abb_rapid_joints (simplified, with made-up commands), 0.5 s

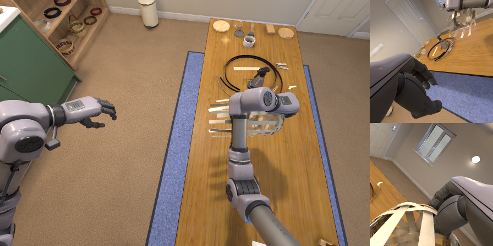R joints 26 -5 91 -62 -94 61, 530 -390 364, 7 -37 -93, 19 -91 37, 1, tips 15 38 123, 21 54 124, 5 53 124, -12 56 121, -29 52 109. L joints 9 54 133 76 -75 -9, 450 280 415, 12 -13 -98, -63 75 -18, 32, tips 15 -24 124, 23 -70 125, 5 -71 125, -13 -71 122, -33 -71 109. Torso joints 720. Base. Head 0 66. Camera 220 0 910, 41 0 -91, 0 -100 0
T_ROB_R: MoveAbsJ [25.5,-4.7,91.4,-62.0,-94.4,60.8], v10, fine, tool0;
T_ROB_R: g_MoveTo 0.8;
T_ROB_R: Set_thumb [14.8,38.1,122.8];
T_ROB_R: Set_index [21.1,54.2,124.5];
T_ROB_R: Set_middle [5.0,53.5,123.6];
T_ROB_R: Set_ring [-11.6,56.4,121.3];
T_ROB_R: Set_little [-29.1,51.8,109.4];
T_ROB_L: MoveAbsJ [9.4,53.5,132.6,75.7,-74.6,-9.3], v10, fine, tool0;
T_ROB_L: g_MoveTo 31.6;
T_ROB_L: Set_thumb [14.6,-23.8,124.4];
T_ROB_L: Set_index [22.5,-70.0,125.1];
T_ROB_L: Set_middle [5.0,-70.7,125.1];
T_ROB_L: Set_ring [-12.9,-71.0,121.7];
T_ROB_L: Set_little [-33.1,-71.0,109.4];
Set_torso [719.9];
Set_base [0.0,0.0,0.0];
Set_head [0.1,65.9];

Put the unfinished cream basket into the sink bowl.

T_ROB_R: MoveAbsJ [25.5,-4.8,91.5,-61.9,-94.5,60.8], v500, fine, tool0;
T_ROB_R: g_MoveTo 0.0;
T_ROB_R: Set_thumb [15.8,45.1,120.7];
T_ROB_R: Set_index [21.2,48.4,122.4];
T_ROB_R: Set_middle [5.0,49.0,121.2];
T_ROB_R: Set_ring [-11.7,56.3,121.3];
T_ROB_R: Set_little [-29.2,51.7,109.4];
T_ROB_L: MoveAbsJ [9.3,53.8,132.6,75.8,-74.6,-9.3], v400, fine, tool0;
T_ROB_L: g_MoveTo 31.8;
T_ROB_L: Set_thumb [14.7,-23.5,124.4];
T_ROB_L: Set_index [22.5,-70.2,124.8];
T_ROB_L: Set_ring [-13.4,-71.2,121.8];
Set_base [55.8,133.6,8.8];
